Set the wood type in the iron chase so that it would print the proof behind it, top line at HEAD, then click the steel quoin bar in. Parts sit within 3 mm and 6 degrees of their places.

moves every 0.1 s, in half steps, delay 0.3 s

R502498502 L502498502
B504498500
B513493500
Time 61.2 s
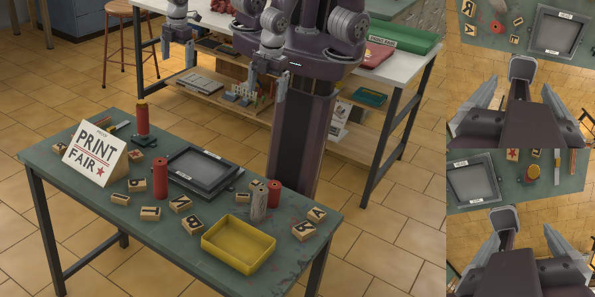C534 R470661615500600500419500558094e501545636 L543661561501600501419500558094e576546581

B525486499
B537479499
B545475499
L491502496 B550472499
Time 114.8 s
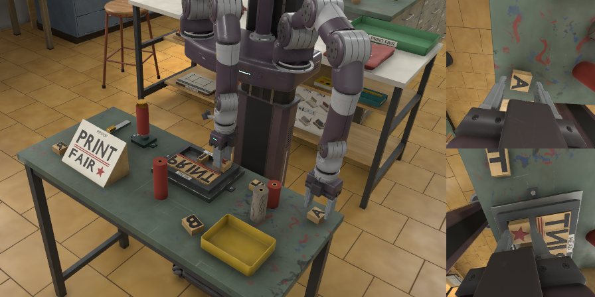C534 R512722553500600501441500419041e507598569 L584729506500600500427500568060e583602512

R500502502 L500498502
hold
hold
hold
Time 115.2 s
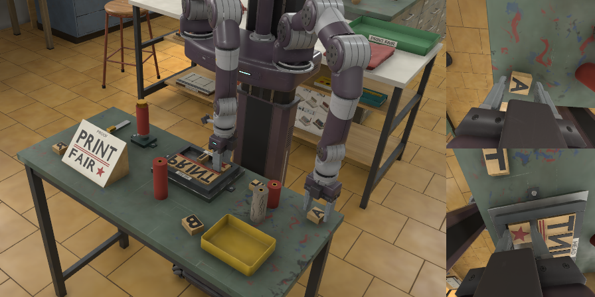C534 R512725553500600500441500419041e507600569 L584731506500600500427500568060e583604511

R498498502
hold
hold
hold
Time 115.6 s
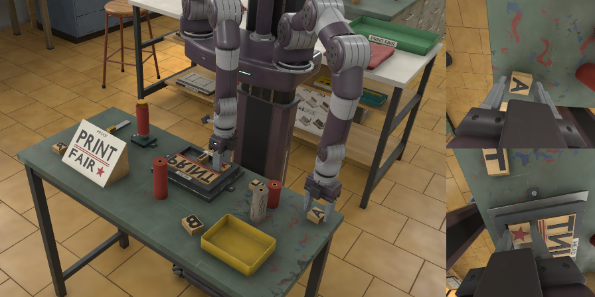C534 R512725553500600500441500419041e507600569 L584731506500600500427500568060e583604511

R500498502500500500510 L498498502500500500460
R500498502500500500508 L498498502500500500460
L500498502500500500460
hold
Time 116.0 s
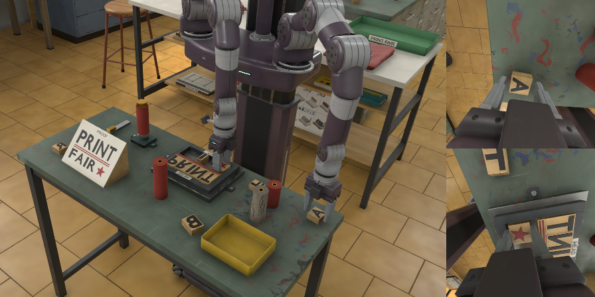C534 R512725553500600500441500419041e507600569 L584731506500600500427500568060e583604511

R500494502 L500492502
R500480502 L498478502
R495458503 L495456505498500498500
R483428506 L483426508491500498500
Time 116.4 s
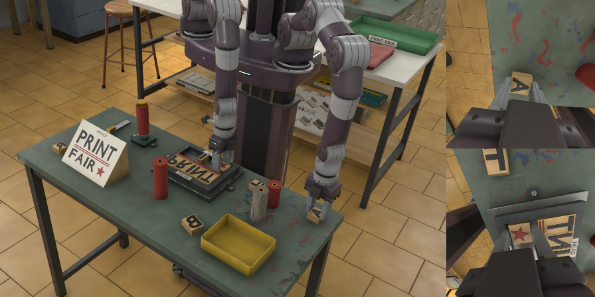C534 R512725553500600500441500419049e507600569 L584731506500600500427500568041e583604511

R465408509500506500500 L464406516489492498500
R438396515502516500500 L438396525492480502500
R410402519502526500500 L412408537495466505500
R388426523500536500500 L392436549497452507500
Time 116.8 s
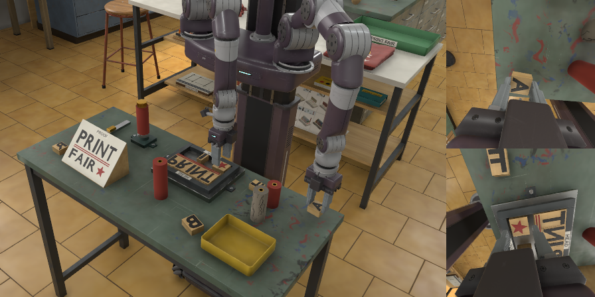C534 R511716553500600499441500419049e505592571 L583722507501600497427502568041e581594513

R374450524500544502500 L379462556500440510500
R370476523502548502500 L376484561502436512500
R370494523502548502500 L379496566503436514500
R366498526502550502500 L380500572503436514500
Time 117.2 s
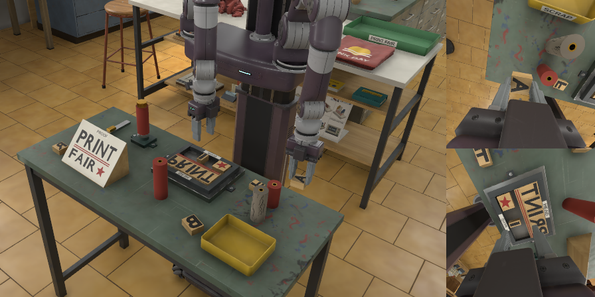C534 R492696557501600499427500431049e490573578 L565703515501600492412505547041e564576521

R367500528500550502500 L383502578504436511500
R365500528500550502500 L385504583506434511500
R367500528501548504500 L389512585508434511500
R366500524501548504500 L392524588510434510500
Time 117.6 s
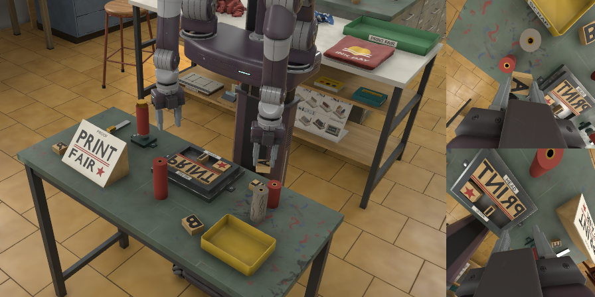C534 R464693561501600500408501462049e470570583 L539701528498600493400498501041e539574529

R370500523500548502500 L396534589510438510500
R370502525502548502500 L401542592510440508500
R368508524503550504500 L407546593509446504500
R368520524501550504500 L422542584506462501500
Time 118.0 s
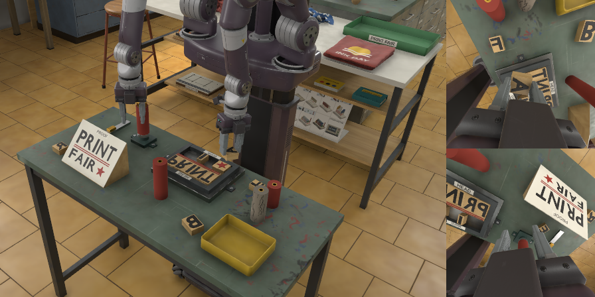C534 R434693567501600499400501498049e451572589 L515704546496600495412494452041e515577547

R368532524500548502500 L440534566506478499500
R370542523500544502500 L462524545505490495500
R378550522501540504500 L481514524502496491500e477518519
R396554520501528504500 L494504509e481506506
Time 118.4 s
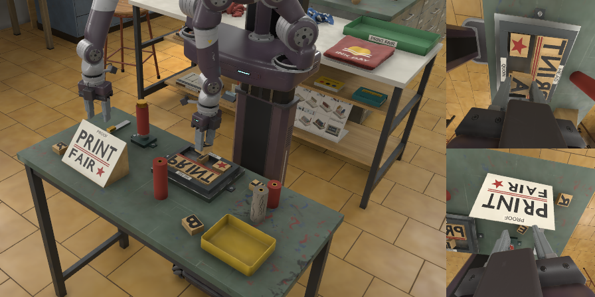C534 R405695572501600500406501534049e435580596 L495713565496600498437496422041e500587567

R417558515501518504500 Le494500499
R447556511
R471554506498502502500
R488548502
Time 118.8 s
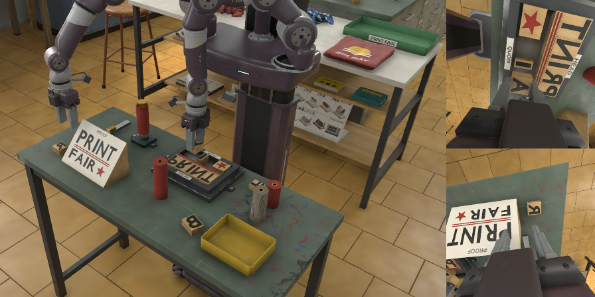C534 R379706577501600500419501559049e421599600 L490717571500600500441500420041e495590572

R498540500
R502526502
R504516501
hold
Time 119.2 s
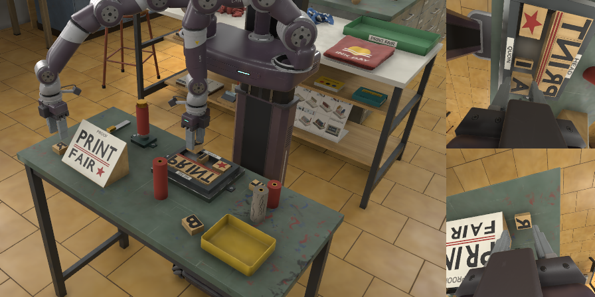C534 R370718578501600500422501562049e417615602 L489717571500600500441500419041e495590572

hold
hold
hold
hold
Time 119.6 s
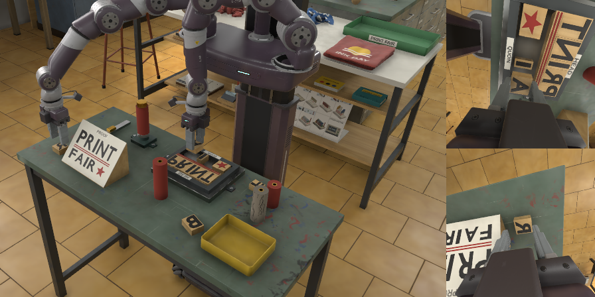C534 R370722578500600500422501562049e417618602 L489717571500600500441500420041e495590572

hold
hold
R506496499 L504500499
hold
L504500499
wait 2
R499510504500502500506 L502508500
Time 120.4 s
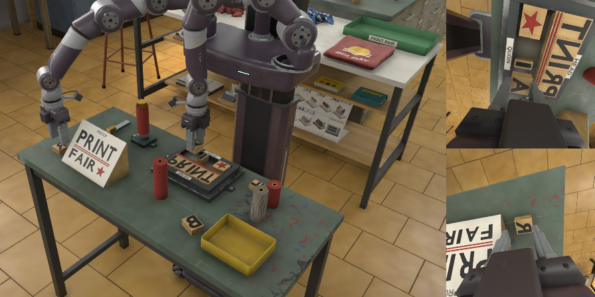C534 R371722578500600500422500562049e417618601 L490717571500600500441500420041e495590572

R496524509 L502518498
R495530507 L502526498
R497530505 L502528500
R500522502 L504526501
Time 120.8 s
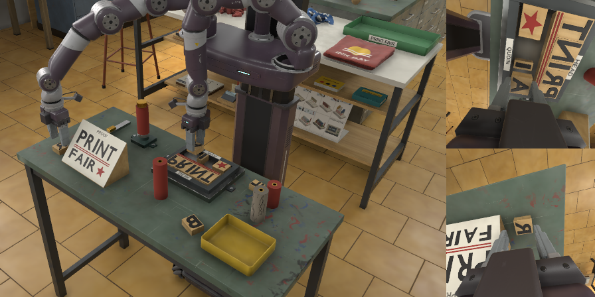C534 R370724579501600500422501563055e417619602 L490719571500600500441500420041e494591572

R502510502 L504520501
L502510502
R504498501 L502504502
hold
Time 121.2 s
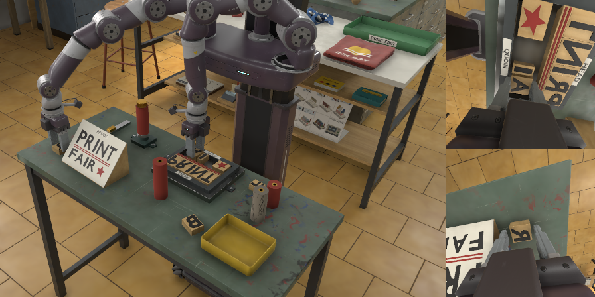C534 R369730579501600500422501563055e417627603 L490725571500600500441500420041e493597571

L502502500
hold
hold
L502498500500500500500
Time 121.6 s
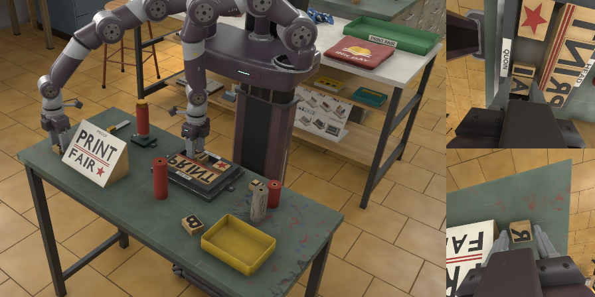C534 R370730579500600500422500563055e417628603 L490726571501600499440500420041e493599572

hold
hold
hold
R502496500500500502460 L502498502500500500510
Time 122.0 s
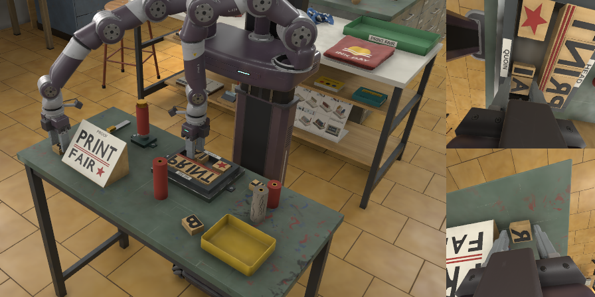C534 R369730579500600500422500563055e417628603 L490726571501600500441500419041e493599571

R502498500500500502460 L502498502500500500508
R502498502500500500460
R502498502500500500490
R502498500500502500490
R502486500500500500490 L502490500500500502500
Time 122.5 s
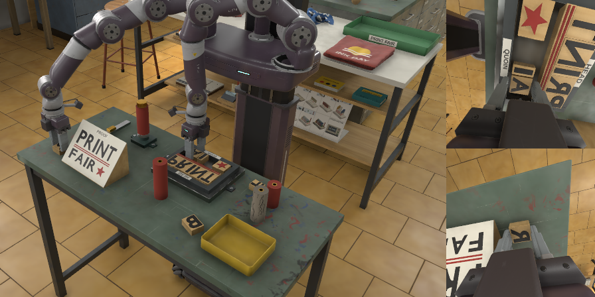C534 R369730579500600500422500563041e417627602 L490726571501600500441500419049e493599571

R504470501 L502476500
R504442501 L509468496500504502500
R504414501 L518466490500510500500
R518396498 L538476478500528500500
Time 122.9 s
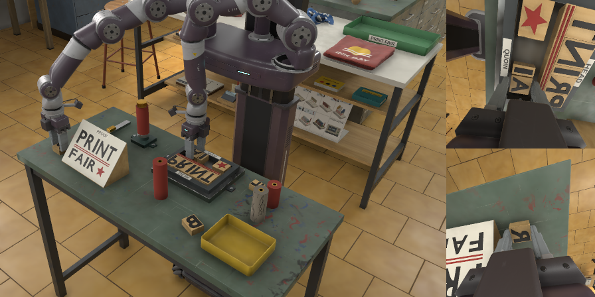C534 R369730579500600500422500563041e417627602 L490725571501600500441500420049e493598571

R538390496500496500500 L558492465500552500500
R565390490502484498500 L578500451500572500500
R591394487502472498500 L594500441498586498500
R613414484502462498500 L601498436498594500500
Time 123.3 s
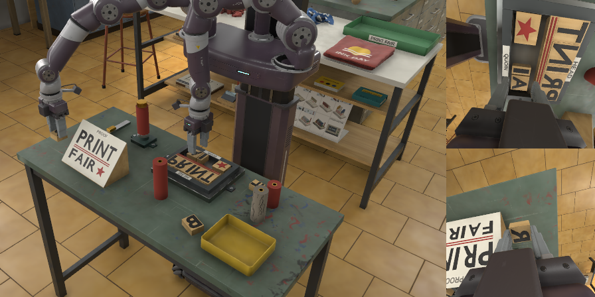C534 R371713579499600500422500563041e417609602 L494719568500600500432500426049e496592568

R631442483502452498500 L605498435498596500500
R637470481502448498500 L603500437498594498500
R638488483500448498500 L603502437495594497500
R638498483499446496500 L592506442496584499500
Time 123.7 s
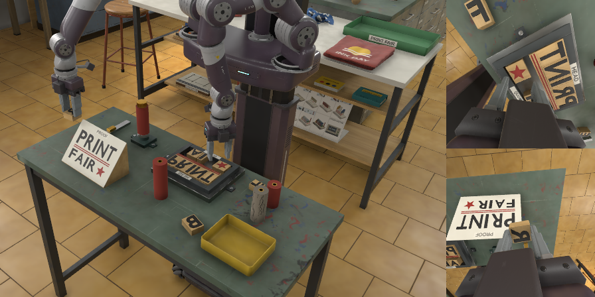C534 R389692576499600500411499547041e429582601 L512719556500600501402500481049e504593551

R639502483502446498500 L580512451498568498500
R638512483502446498500 L558516465497544496500
R638524483500446498500 L538514478497522496500
R636536484500446498500 L518508490
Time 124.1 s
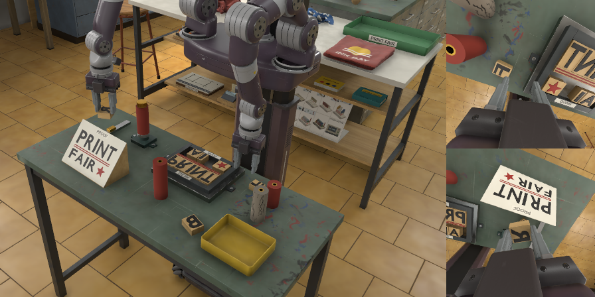C534 R418688572499600500400499509041e444571596 L533719543499600501412499548049e524595528

R633546482499446496500 L506502499
R636552484499446496500
R638556485500446498500
R636554484498448498500 L500498500500500500500
